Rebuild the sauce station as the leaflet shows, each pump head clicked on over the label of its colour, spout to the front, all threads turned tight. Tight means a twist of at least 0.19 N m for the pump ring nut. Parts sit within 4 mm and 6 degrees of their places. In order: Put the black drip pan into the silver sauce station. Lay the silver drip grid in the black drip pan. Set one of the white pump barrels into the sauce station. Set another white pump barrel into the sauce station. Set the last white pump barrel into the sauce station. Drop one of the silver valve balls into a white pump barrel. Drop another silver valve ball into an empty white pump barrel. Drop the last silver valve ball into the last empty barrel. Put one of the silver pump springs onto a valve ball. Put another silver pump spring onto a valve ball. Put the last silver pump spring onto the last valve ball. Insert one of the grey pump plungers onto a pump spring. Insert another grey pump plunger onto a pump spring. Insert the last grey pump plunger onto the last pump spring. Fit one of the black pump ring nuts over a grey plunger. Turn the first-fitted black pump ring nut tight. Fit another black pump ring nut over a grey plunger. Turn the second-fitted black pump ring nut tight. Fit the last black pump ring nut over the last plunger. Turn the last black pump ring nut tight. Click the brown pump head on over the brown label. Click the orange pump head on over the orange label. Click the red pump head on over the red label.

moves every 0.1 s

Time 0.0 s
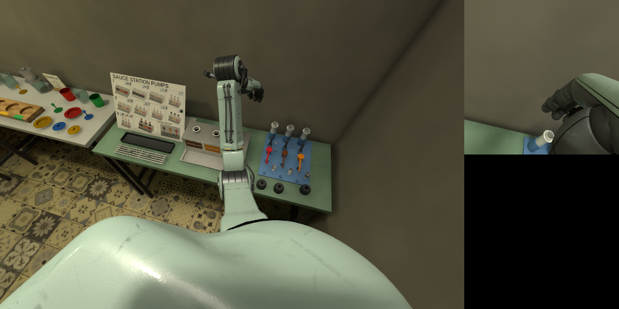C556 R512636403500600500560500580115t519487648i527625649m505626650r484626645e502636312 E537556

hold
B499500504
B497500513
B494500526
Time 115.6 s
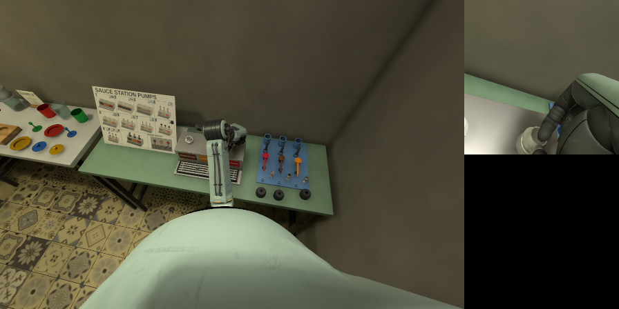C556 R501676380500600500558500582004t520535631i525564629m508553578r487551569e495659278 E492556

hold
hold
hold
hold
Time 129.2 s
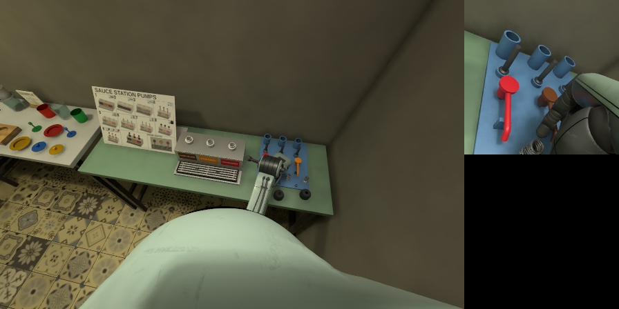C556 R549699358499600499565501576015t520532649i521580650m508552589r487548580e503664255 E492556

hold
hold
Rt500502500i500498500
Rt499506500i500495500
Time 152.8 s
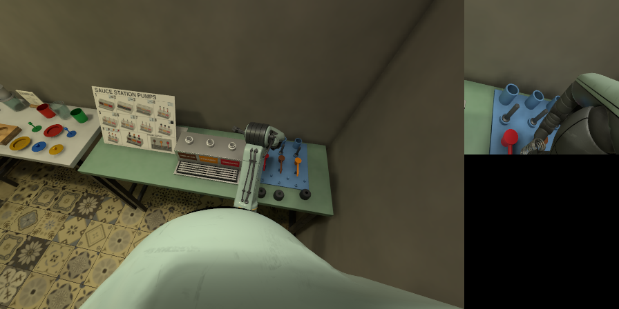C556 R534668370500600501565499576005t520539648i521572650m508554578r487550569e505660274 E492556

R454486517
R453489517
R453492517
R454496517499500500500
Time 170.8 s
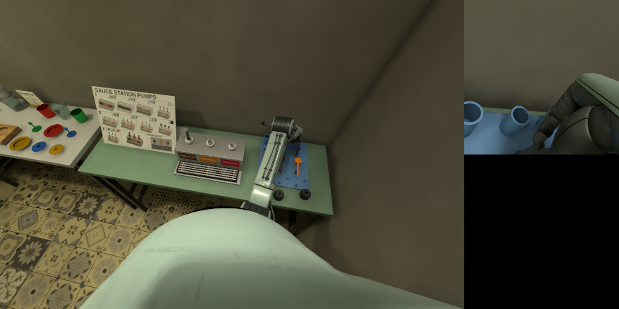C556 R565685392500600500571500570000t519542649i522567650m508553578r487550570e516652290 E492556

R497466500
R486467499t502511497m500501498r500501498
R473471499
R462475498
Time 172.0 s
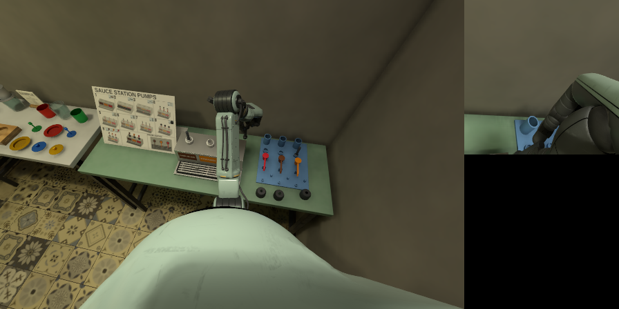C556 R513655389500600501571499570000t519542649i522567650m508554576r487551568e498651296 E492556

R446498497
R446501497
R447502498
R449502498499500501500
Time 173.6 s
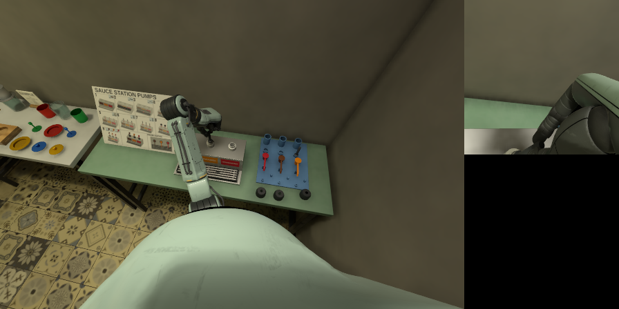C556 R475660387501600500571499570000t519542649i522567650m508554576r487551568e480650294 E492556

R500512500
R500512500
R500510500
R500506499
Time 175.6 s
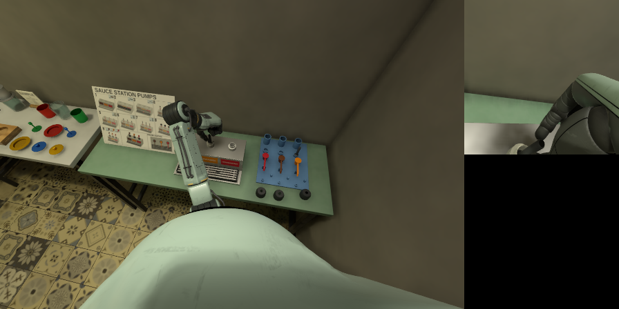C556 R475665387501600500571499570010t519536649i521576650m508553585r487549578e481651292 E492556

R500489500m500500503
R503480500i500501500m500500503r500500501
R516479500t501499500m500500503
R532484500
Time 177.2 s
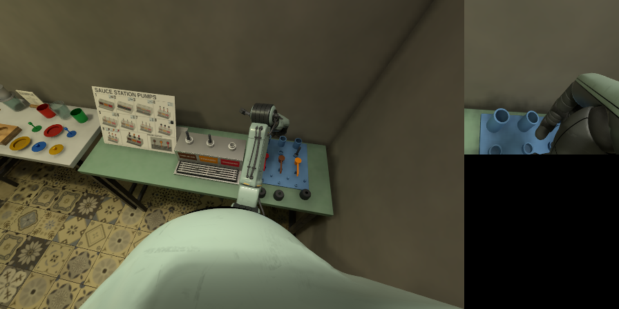C556 R547668386500600500571500570011t519535649i521577650m508552590r487548580e509653290 E492556

R549518500
R548518500
R548518500
R548518500
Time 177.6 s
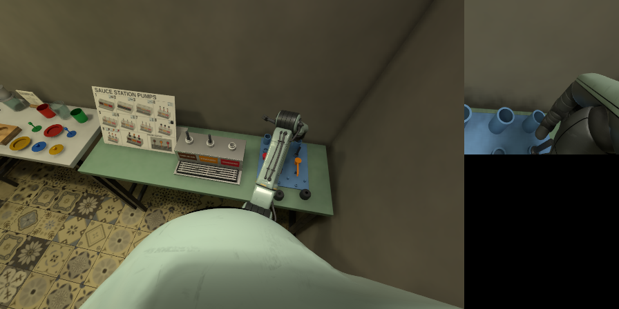C556 R569676386500600500571500570011t519535649i521577650m508552590r487548580e517652289 E492556

R546517500
R542515500500500500500
R532512500
R520508500
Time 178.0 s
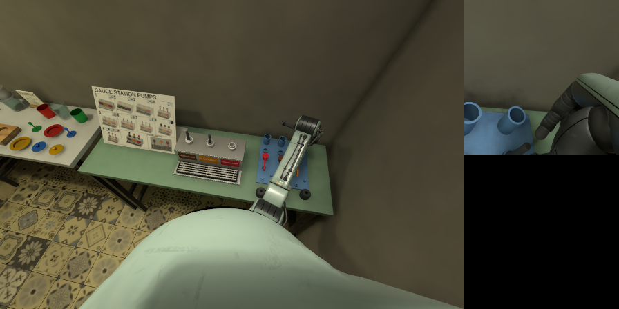C556 R585682386499600499571501570011t519535649i521577651m508552590r487548580e525650291 E492556

R509503501
R502500501
hold
hold
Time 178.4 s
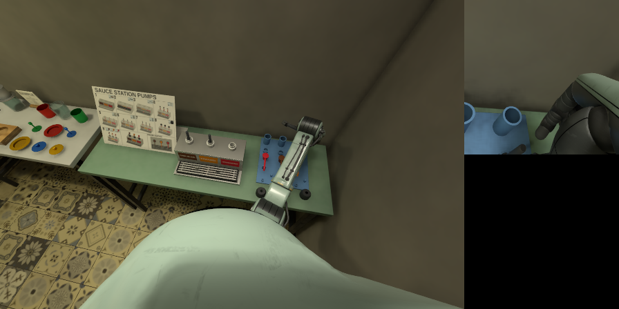C556 R586683386500600500571500570011t519535649i521577651m508552590r487548580e526649291 E492556

hold
R497509503
R495517506
R496519505
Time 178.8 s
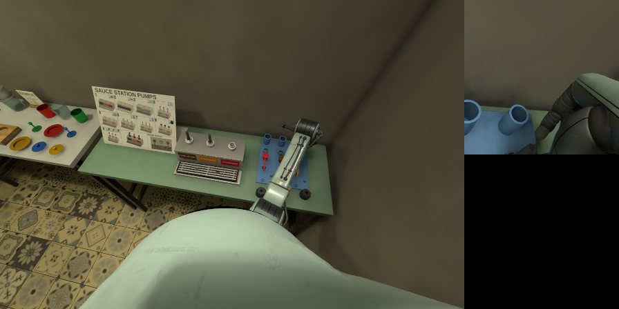C556 R585688388500600500571501570011t519535649i521577650m508552590r487548580e526649291 E492556

R499517502
R500510500
R500503499
hold
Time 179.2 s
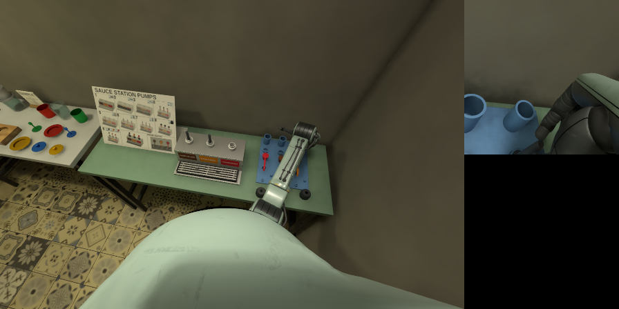C556 R585691388500600500571500570011t519535649i521577651m508552590r487548580e525650290 E492556

Rt500503500i500497500
Rt500506500i500494500
Rt500506500i500494500
Rt500506500i501493500
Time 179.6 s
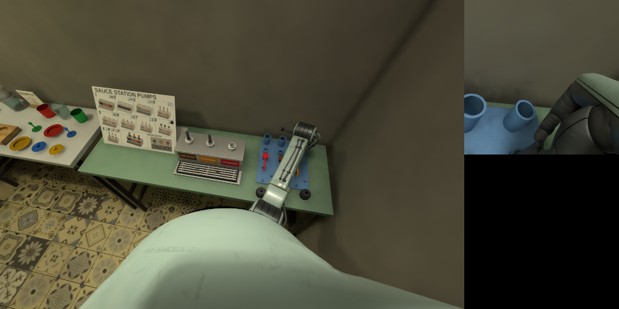C556 R585691388500600500571500570002t519540649i521572651m508552590r487548580e525650290 E492556

Rt500506500i501493500
Rt500505500i501493500
Rt500504498i500496498
Rt501508497i501492497m500500497r500500498
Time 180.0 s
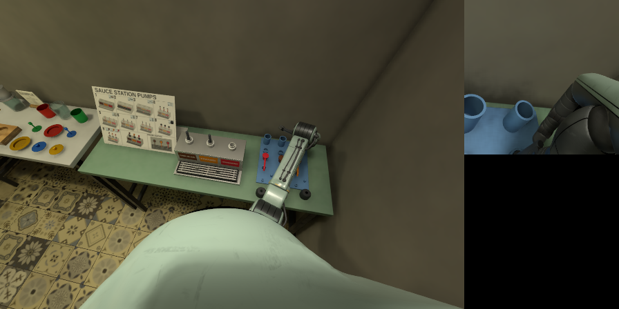C556 R585691388500600500571500570000t519542649i521569651m508552590r487548580e525650290 E492556

Rt501512495i502489495m500499496r500500496
hold
Rt501511497m500500496r500500496
Rm500500496r500500497
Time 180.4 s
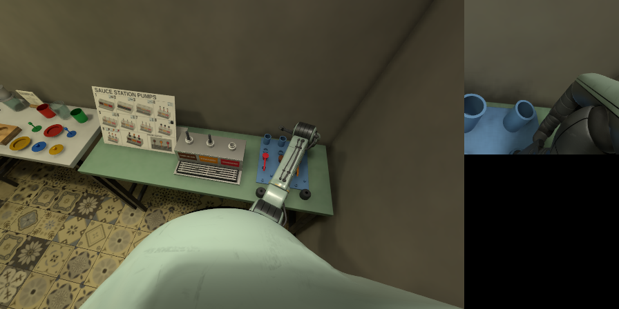C556 R585691388500600500571500570000t519543648i522568650m508552584r487548575e525650290 E492556

Rt502511497m500500496r500500497
Rm500500496r500501497
hold
R500498500m500500496r500501497
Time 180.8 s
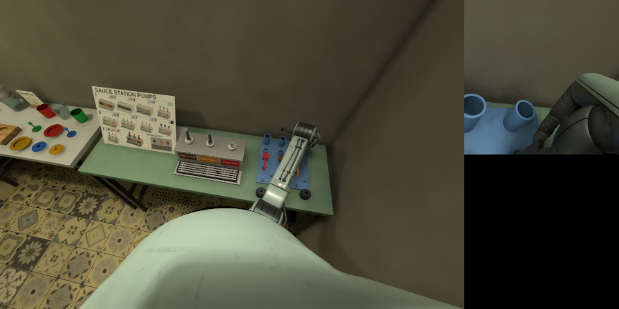C556 R585691388500600500571500570000t519543649i522568650m508552580r487549571e525650290 E492556

R500489500
R500479500m500501497r500501497
R500472500
R498469500
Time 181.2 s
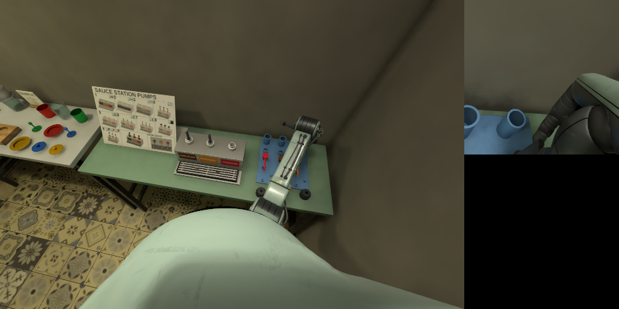C556 R585682388500600500571500570000t519543649i522568650m508553577r487550568e526649291 E492556

R489470499m500501499r500502499
R477474499
R464479498
R455483497
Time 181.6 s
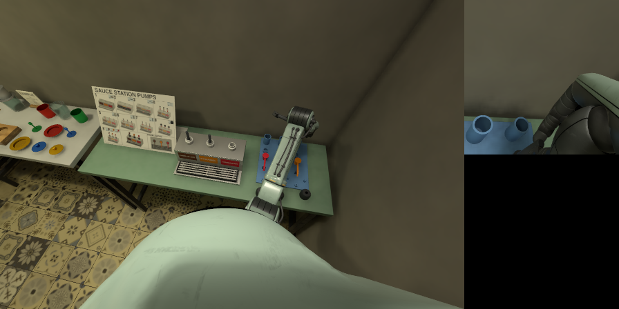C556 R573671387500600501571499570000t519543649i522568650m508554576r487552567e522649292 E492556

R451485496
R451485497
R451485496
R451485496
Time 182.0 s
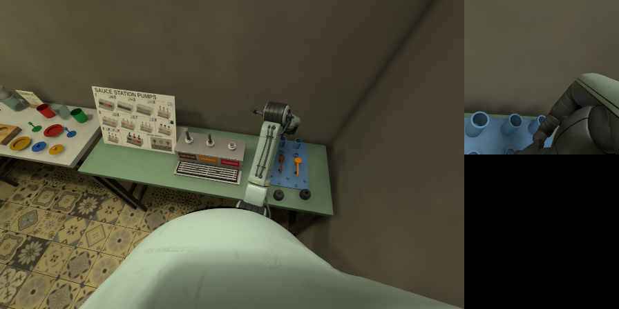C556 R552664386500600501571499570000t519543649i522568650m508554576r487552567e513652291 E492556

R451485497
R451486497
R451487497499500500500
R450489497
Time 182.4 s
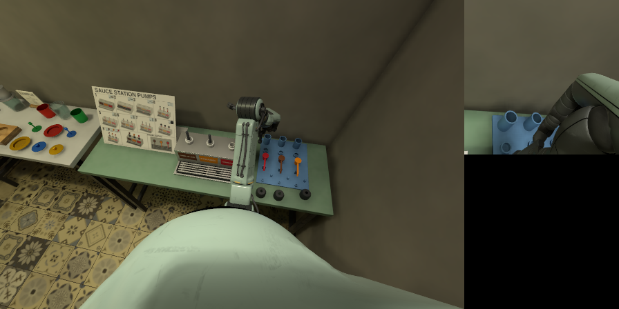C556 R530657384501600501571499570000t519543649i522568650m508554576r487552567e505653292 E492556

R449492497
R450495496
R452498496
R456500497
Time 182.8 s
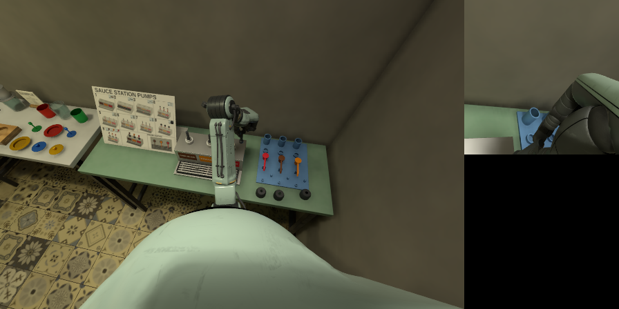C556 R511655383501600500571499570000t519543649i522568650m508554576r487552567e496653292 E492556

R466501498
R479501499t503511497
R490501500500500501500
hold
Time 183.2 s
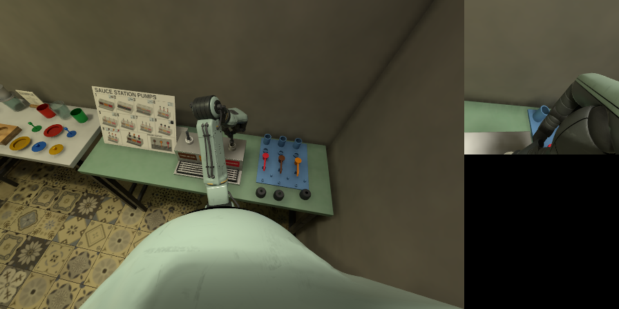C556 R501656382500600500571499570000t520543649i522568650m508554576r487552567e491653292 E492556

hold
hold
R500504499
R500508498500500499500
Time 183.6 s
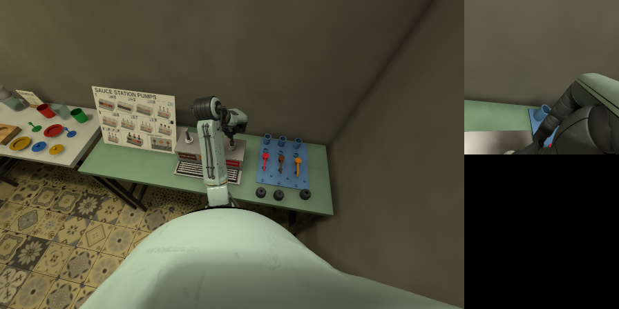C556 R501657382500600500571500570000t520543649i522568650m508554576r487552567e492653291 E492556

R501510498
R501509500
R500510500
R500512500
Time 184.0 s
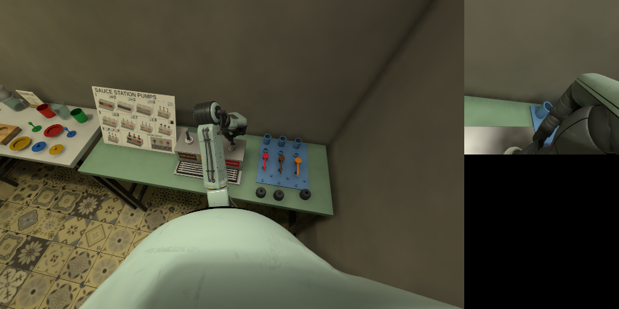C556 R501662382501600500571499570000t520543649i522568650m508554576r487552567e492654288 E492556

R500512500
R500511500
hold
R500502500
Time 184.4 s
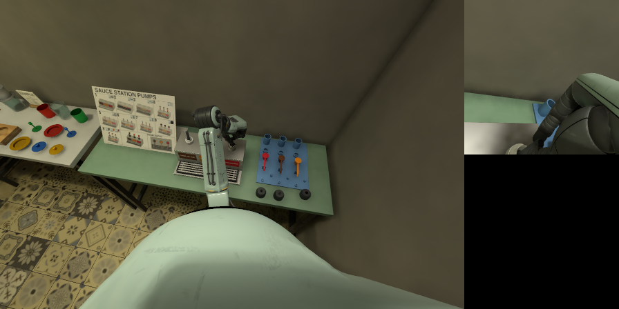C556 R501665382501600500571499570000t520543649i522568650m508554576r487552567e492656286 E492556

hold
hold
Rt502509498i501492498
Rt500503499i500497499
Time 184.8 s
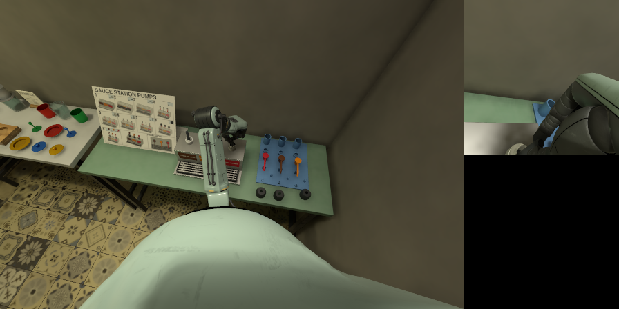C556 R501665382501600500571499570000t520543649i522568650m508554576r487552567e492656286 E492556

Rt500499500i500501500
hold
Rt500499500
Rt500499500i500501500
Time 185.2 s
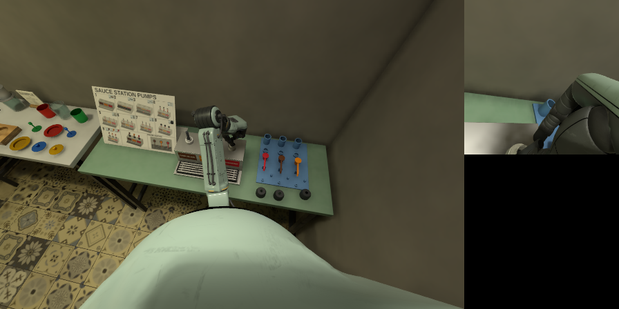C556 R501665382501600500571499570002t519541649i522570650m508554576r487552567e492656286 E492556

Rt500497500i499503500
Rt500494499i499507499m500499503r500498503
Rt500496500i499505500m500500505r500497507
Rt500498500m500497507r500497508
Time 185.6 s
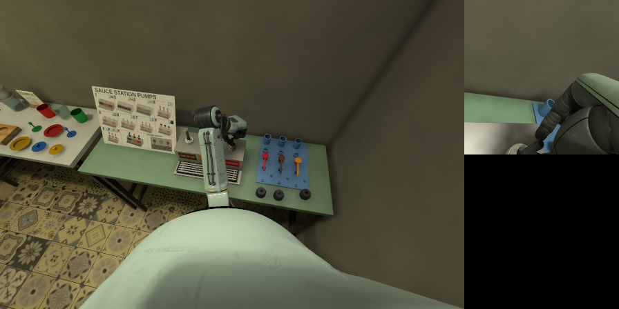C556 R501665382501600500571499570010t519536649i521576650m508553580r487549572e492656286 E492556

R500498500m500499508r500498508
R500490500m500501505
R500482500m499501505r500500503
R500480500r500500502
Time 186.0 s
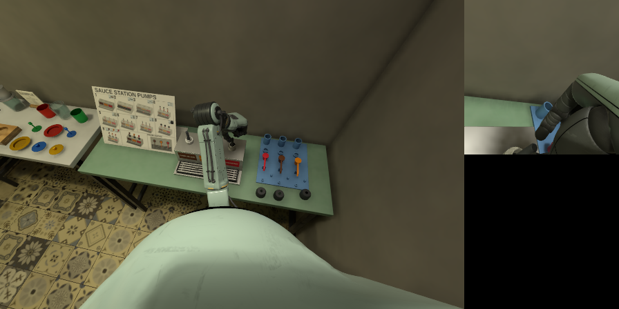C556 R501661382501600500571499570009t519536649i521576651m508553586r487548578e492655288 E492556

R500482500m500500503
R500490500
R500497500
Rm500500501
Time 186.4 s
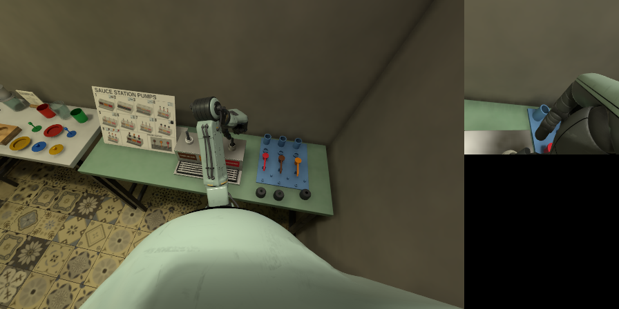C556 R501657382501600500571499570009t519536649i521576651m508553589r487548580e491653291 E492556

hold
R500499500
R500495500e500496500
R500489500e500489500
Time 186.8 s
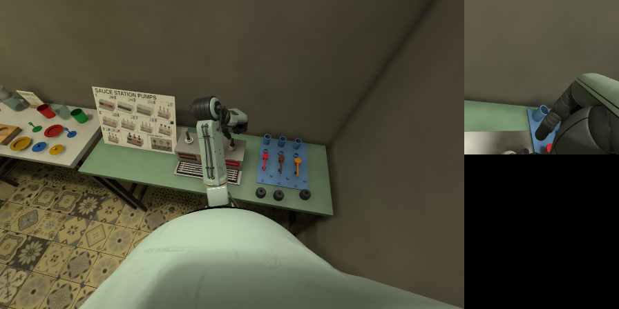C556 R501656382501600500571499570009t519536649i521576650m508552590r487548580e491654291 E492556

R500482500e500482500
R500476499e500478502
R500474499e499478503
R500478500e500480502
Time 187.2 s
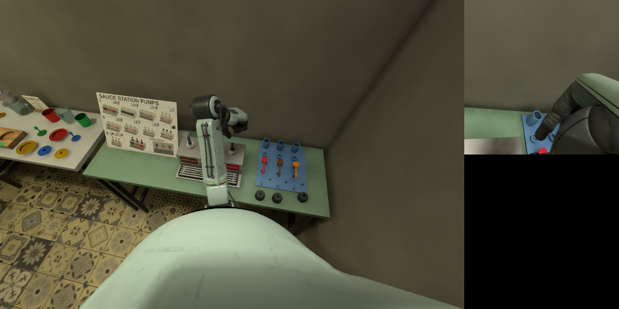C556 R501654382501600500571499570009t519536649i521576650m508552590r487548580e491654292 E492556

R500482500e500481500
R500481500e500480500
R500481500e500480499
R500481500e500480499
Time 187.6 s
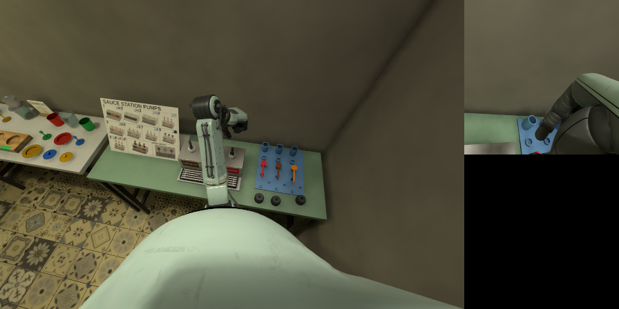C556 R501655382501600500571499570009t519536649i521576650m508552590r487548580e491653292 E492556

R500482500e500480499
R500487500e500482497
R500494500
hold
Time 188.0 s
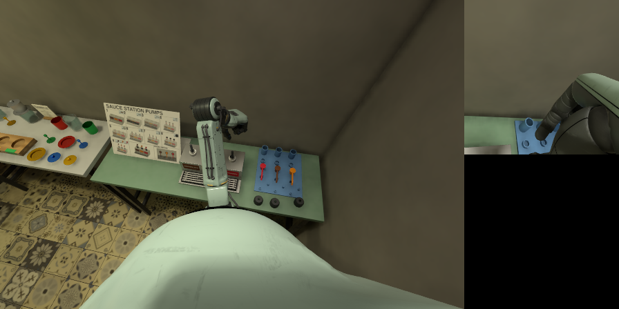C556 R501657382501600500571499570009t519536649i521576650m508552590r487548580e491653291 E492556

R500500500
hold
hold
Rt500499500i500502500m500500501
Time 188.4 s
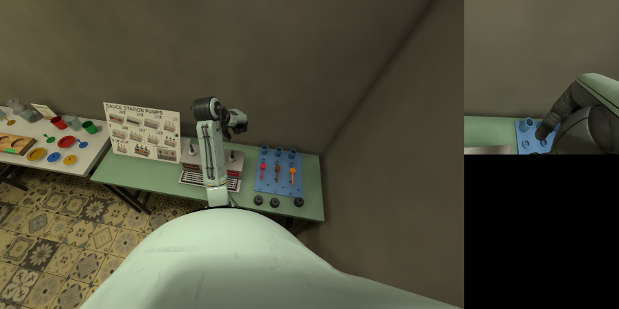C556 R501656382501600500571499570009t519536649i521576650m508552590r487548580e491653291 E492556

Rt500489502i500514502m499501513
Rt500472503i504531503m498512537
Rt500460500i508539500m497542554
Rt501467498i507530497m500563544
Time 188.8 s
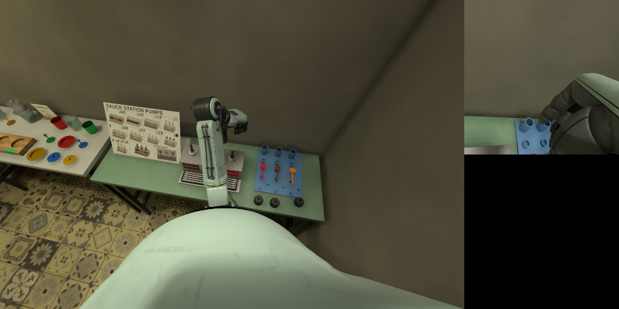C556 R501656382501600500571499570055t519511652i524606654m506564628r487548580e491653291 E492556

Rt500476496i507519496m502559522
Rt500488497
Rm502515500
hold
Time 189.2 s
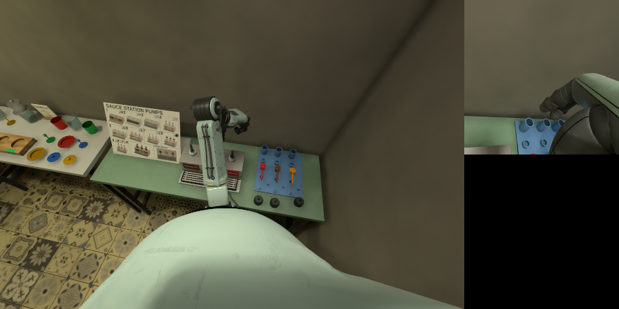C556 R501656382501600500571499570115t519488648i531624650m508624650r487548580e491653291 E492556

Rm500503500
hold
R502503498500498500500t500507501i500498500m500497500
R506510493500494500500t500511501i500494500m500493500
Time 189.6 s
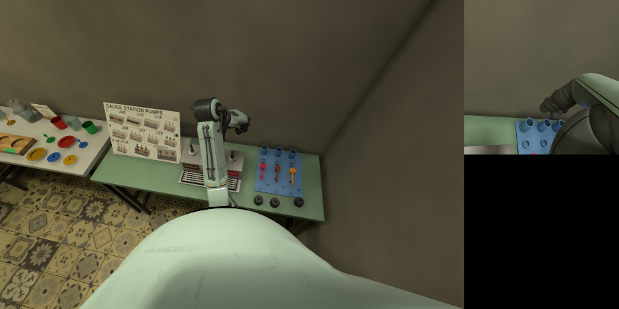C556 R501657381501600500571499571115t519489648i531623650m508625650r487548580e492654290 E492556

R510519486500489500500t500513501i500492500m500490500
R515528479500484500500t500512500i500492499m500489500
R519534475500480500500t500511500i500492499m500489500
R521536474500478501500t500511500i500490500m500489500
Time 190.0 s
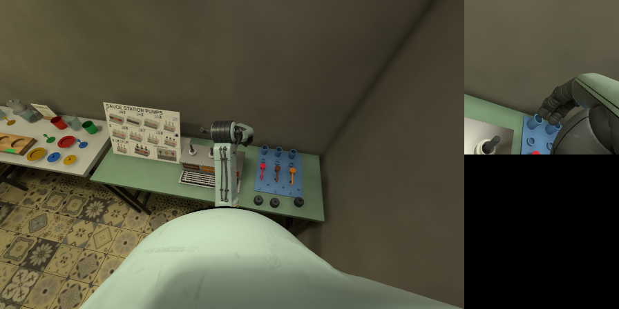C556 R507668373501600500552499585088t520505649i531612650m508612650r487548580e497660275 E492556

R521536474500478501500t500508500i500490500m500489500
R520537474500478500500t500506500i500489500m500489500
R520537474501479500500t500504500i500495500m500495500
R520537474500479501500t500503500i500495500m500495500
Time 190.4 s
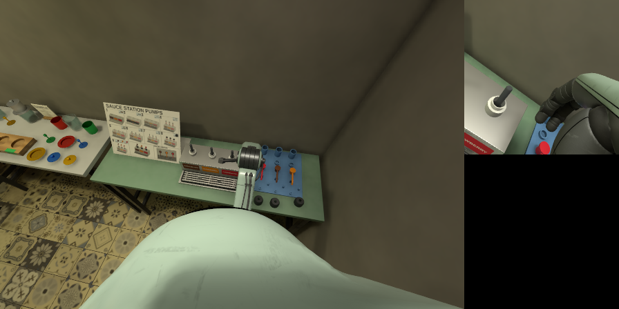C556 R518687360501600500516500599066t520514649i531599650m508599650r487548580e501664255 E492556

R520536474500479500500i500499500m500499500
R521536474500478500500t500499500
R521536474500478500500t500500501i500499500m500499500
R520536474500478500500t500504500i500497500m500497500r500500499
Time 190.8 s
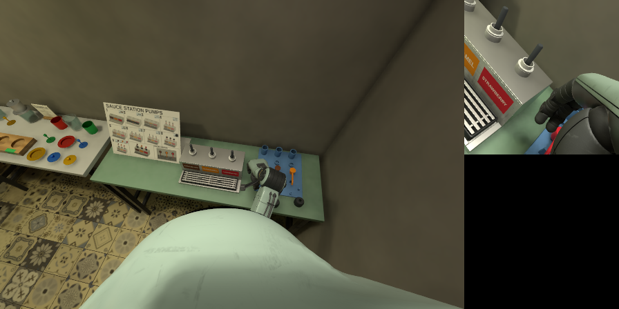C556 R526703349500600501483499598065t520514649i531598650m508598650r487548580e499665245 E492556

R520535474500479500500t500501500i500499500m500499500r500501500
R519534476499480500500t500504500i500498500m500498500r500500499
R517530479499482499500t500499500i500501500m500501500r500500501
R513521485500486499500
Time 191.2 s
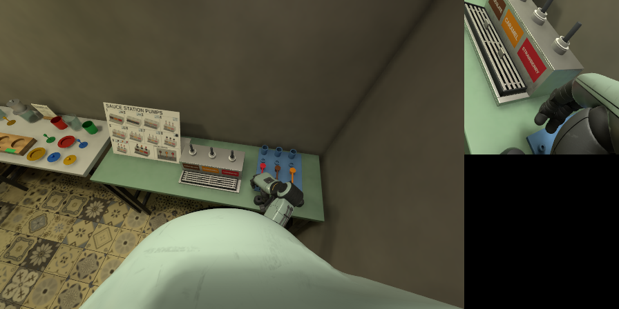C556 R534715340500600501457499591060t520517649i531596650m508596650r487548579e500665245 E492556

R507512490499492500500i500501500m500501500
R503505495499497500500
R500501499
hold
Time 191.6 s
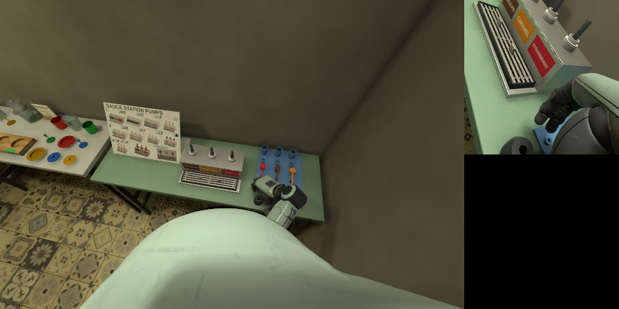C556 R535719337500600500451499587062t520516649i531597650m508597650r487548580e501665246 E492556

hold
R498507498
R496514497
R495518497
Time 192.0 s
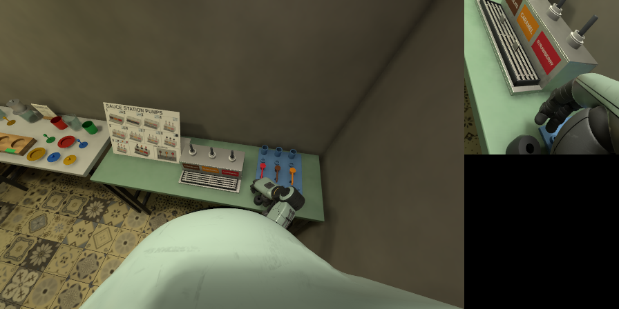C556 R534723336500600500451500587062t520516649i531597650m508597650r487548580e500665246 E492556

R497518498
R499517499
R500513500
R500507500
